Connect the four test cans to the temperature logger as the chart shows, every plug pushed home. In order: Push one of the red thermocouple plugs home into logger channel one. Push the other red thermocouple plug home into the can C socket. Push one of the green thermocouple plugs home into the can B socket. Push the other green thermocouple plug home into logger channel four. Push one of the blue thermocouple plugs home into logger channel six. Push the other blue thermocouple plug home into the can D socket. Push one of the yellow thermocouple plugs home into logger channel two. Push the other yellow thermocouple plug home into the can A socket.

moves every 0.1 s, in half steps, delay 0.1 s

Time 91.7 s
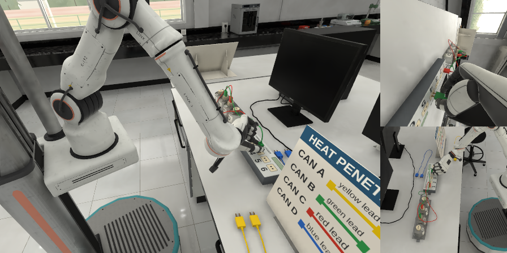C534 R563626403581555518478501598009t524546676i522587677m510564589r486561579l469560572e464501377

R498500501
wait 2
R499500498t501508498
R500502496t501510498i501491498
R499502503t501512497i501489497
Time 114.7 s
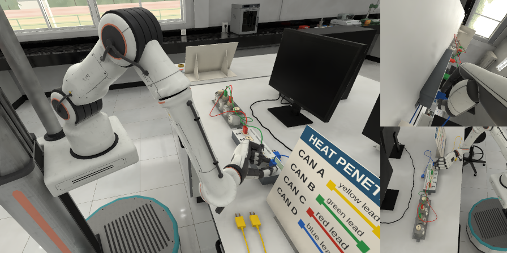C534 R568631380593530519481498598010t519546676i521590679m509564589r486561579l469559572e472517359

Rt500494500i499505499m500499502r500499502l500499502
Rt502495500i500505499m500501505
Ri500503499m500499506r500497508l501497507
Ri501500500m500499511r500498505l501499504
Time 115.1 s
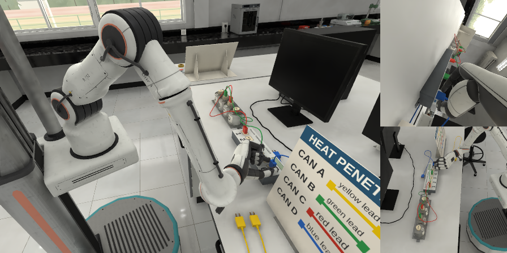C534 R568631380593530519481498598018t520540676i521595678m509564593r486560581l468558574e472517359

R496496502i500498500r500496506l501498508
R484486498t501499501m499501505r500497505l501499506
R469472494t501495501i500503500m499500503l501499506
R449452487i500504500m500500503r500500503
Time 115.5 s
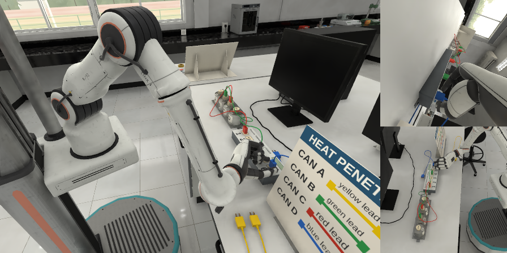C534 R567630380593530519481498598018t521540676i522594678m509562602r486556589l469556582e471515359

R438438483500502504500r500501502
R464436487501518522500m500500502r500501502
R499442494503534538500r500501502
R526452500505542546500
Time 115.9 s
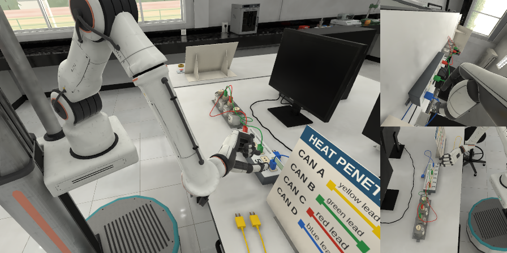C534 R557618377592536513487497599024t521535677i522598678m509562605r486556592l470556585e459502362

R540458502507548545500
R547464503511554539500
R550466504513556534500
R550470509513558529500
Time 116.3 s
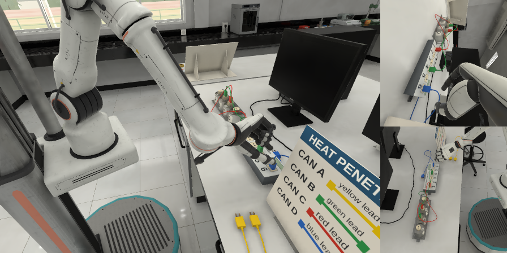C534 R566611375572567483530492595024t521535677i522598678m509562606r486557594l470556585e447490379

R553472512513560525500
R552478514515560520500
R556480517515562515500
R559482525516564512500
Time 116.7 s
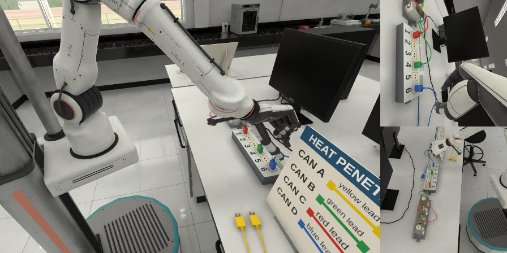C534 R576607376545582465570491571024t521535677i522598678m509562606r486557594l470556585e448489387

R557486532516562511500
R555490537513560510500
R558490538510560509500
R554494540507560506500
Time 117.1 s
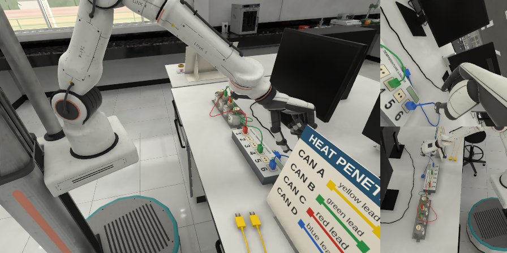C534 R587606383518590460595493529024t521535677i522598678m509562606r486557594l470556585e458495394

R542508541507560506500
R531516541504562505500
R519524538499562503500
R507530532496560500500
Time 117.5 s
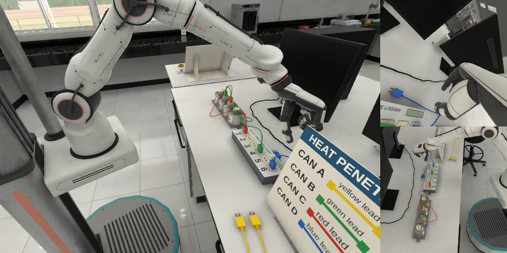C534 R594609391494593463598499482024t521535677i522598678m509562606r486557594l470556585e472508404

R500532526495562498500
R493536523494562496500
R487540521492560492500
R482542514492556491500
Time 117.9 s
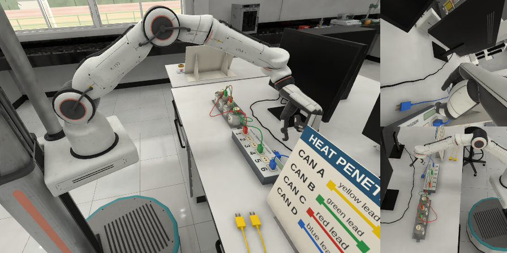C534 R593616397480593468579496438024t521535677i522598678m509562606r486557594l470556585e482524412

R481540511492548491500
R480540509492538491500
R481542506492528492500
R485534500494516496500
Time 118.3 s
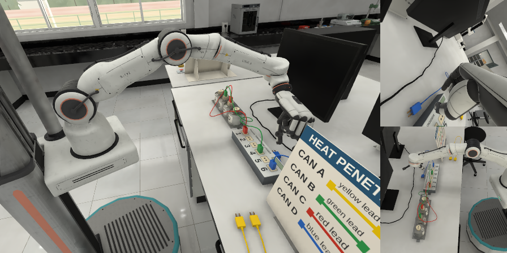C534 R590624400478593471553486416024t521535677i522598678m509562606r486557594l470556585e487537417

R490524498497508499500
R496512500
hold
hold
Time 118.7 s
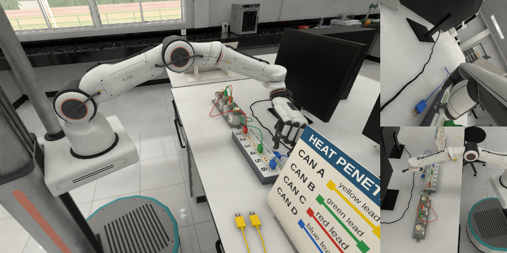C534 R588629399477593471548484413024t521535677i522598678m509562606r486557594l470556585e488540417

hold
R495518504
R494534507
R493540505
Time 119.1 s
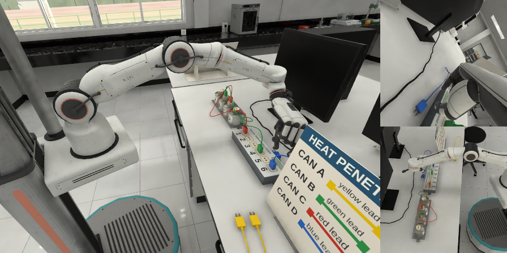C534 R588632400477593471548485414024t521535677i522598678m509562606r486557594l470556585e489542418

R496532502
R496526500
R496522500
R499516498
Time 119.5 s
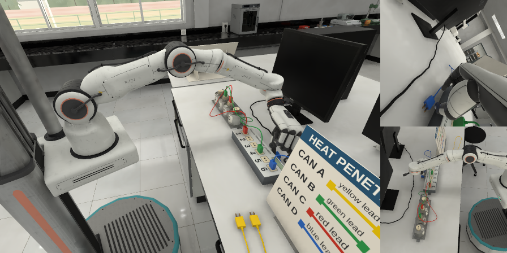C534 R587639401477593471548485414024t521535677i522598678m509562606r486557594l470556585e489545418

R502512499
R507508501
R512508501
R515506500
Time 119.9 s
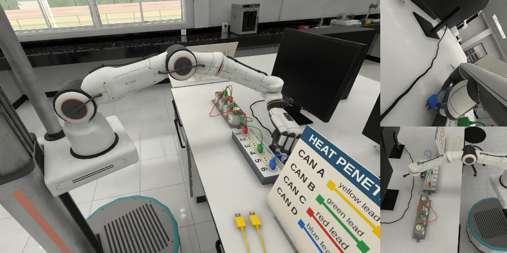C534 R589641401477593471548485414024t517535677i522598678m509562606r486557594l470556585e490549418

R518506501t506499500
R520506502t507499500
R522506501t508499500
R520506500t508499501
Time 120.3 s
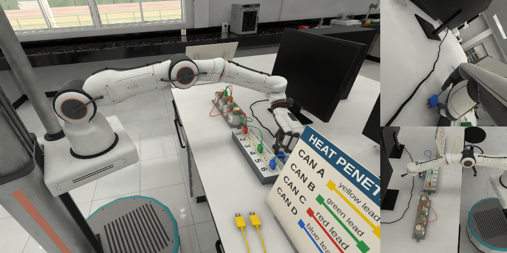C534 R593641401477593471548485414024t517535676i522598678m509562606r486557594l470556585e492560418

R515504500t508499501
R504502498t509499501
R495496498
R492478497
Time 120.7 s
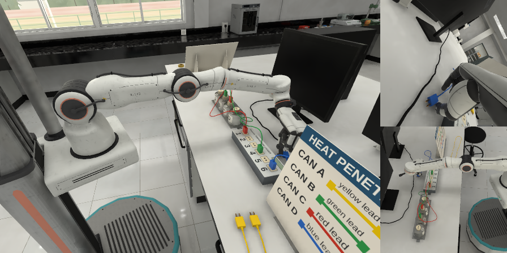C534 R596641401477593471548485414024t521535676i522598678m509562606r486557594l470556585e492564418

R493462499t505499500
R496454500t497500500
R496460500t495500500
R497476499t495501500
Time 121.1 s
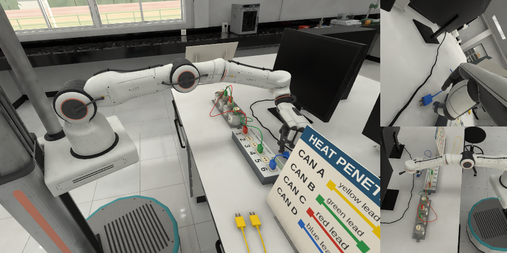C534 R595634401477593471548484414025t525534677i522598678m509562606r486557594l470556585e492556418

hold
hold
Rt499500500
hold
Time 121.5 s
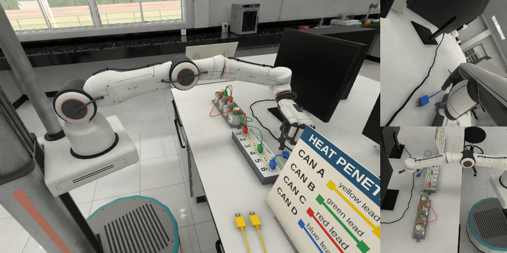C534 R595632401477593471548484414024t522535677i522598678m509562606r486557594l470556585e492556418

hold
R497486499505498502500
R499474498513494505500
R500470496525488507500
R500476496536482508500
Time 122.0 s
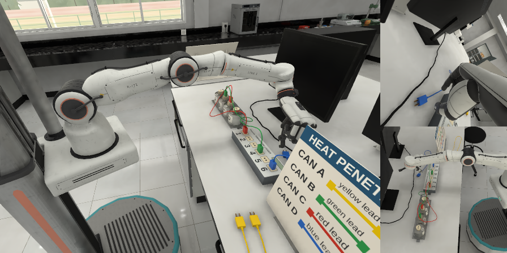C534 R595628401475594478553495415024t521535677i522598678m509562606r486557594l470556585e491548415

R502482495546478506500
R503488492553478501500
R501492493554480494500
R502496495555482487500
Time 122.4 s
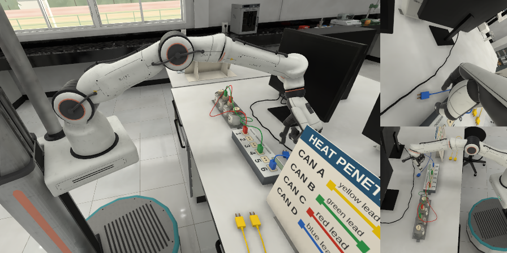C534 R596627402474596508566524429024t521535677i522598678m509562606r486557594l470556585e487531404

R501498497552484479500
R499500498547486473500
R496498502537484471500
R497498503530480469500
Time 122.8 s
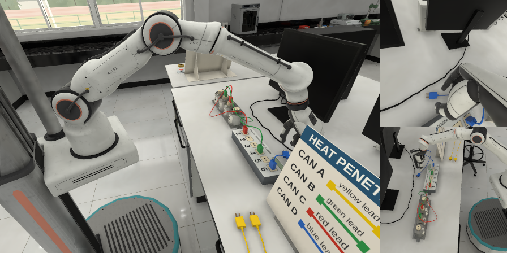C534 R597627404486592537579533449024t521535677i522598678m509562606r486557594l470556585e481518393

R497496503521478469500
R496498502514476472500
R495498502511476476500
R495500502507478477500
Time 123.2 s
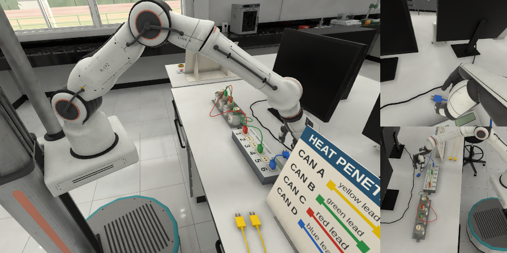C534 R597627405496589545593520468024t521535677i522598678m509562606r486557594l470556585e477513388

R495504502505482476500
R493506505504486479500
R493512505501488482500
R495518504500492485500
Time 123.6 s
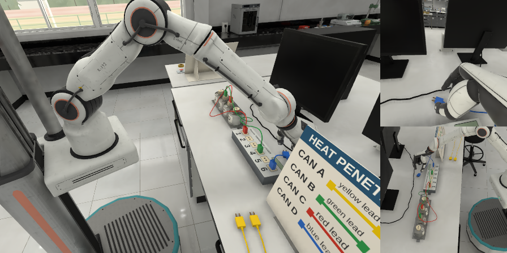C534 R597628406503589546598508479024t521535677i522598678m509562606r486557594l470556585e476512387

R496524502500496489500
R497526503499498494500
R497522503498498496500
R497518503
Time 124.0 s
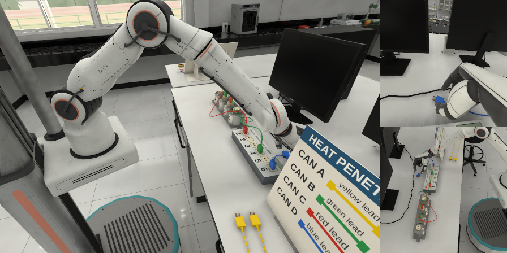C534 R596634406507589544599501483024t521535677i522598678m509562606r486557594l470556585e478514386

R499508503
hold
R498498501
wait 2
R499506498502502499500t500504500i499496500
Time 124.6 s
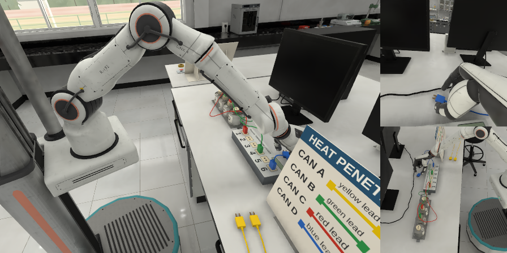C534 R596636407507589544599500483024t521535677i522598678m509562606r486557594l470556585e479515387

R502516495t500504499i500496499m500500499r500500499l500500499
R502520495501502497500t500502500i500498500m500499500r500501500l501500500
R499518498t500502500i500497500
R497516499t501508498i501492498m500500497r500501498l500500498
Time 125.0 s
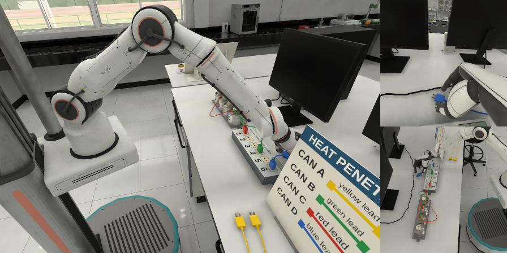C534 R597640406508589545598500482019t521538676i522595678m509562605r486557593l470556585e480518386

R498512501t500501500i500499500m500501500r499500500l499500500
R498510501r500500501l500500501
R498510501m500500502
R498512501l501500500
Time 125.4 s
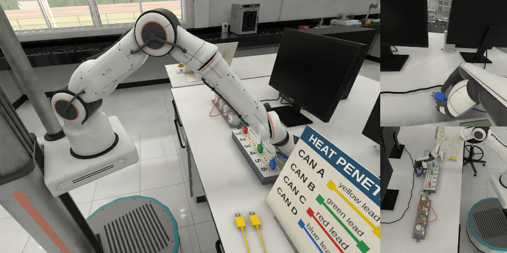C534 R597642406509589545598499482016t522541676i522594678m509562605r486557594l470556585e481519386

R496516502t498498501i499500500
R496516502t498503500i499496500
hold
Rt498504500i500495500
